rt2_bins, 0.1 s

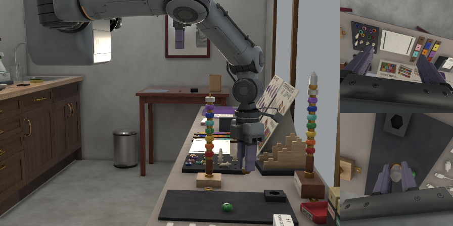R 516 -149 912, 0 0 -100, 46 -89 0, 23. L 296 445 1233, 0 0 -100, 0 100 0, 94. Base. Camera 409 -1334 1242, -9 98 -15, 100 9 0

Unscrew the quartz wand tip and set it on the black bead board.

0 129 125 115 128 128 117 254 128 128 128 128 128 128 0 128 128 128
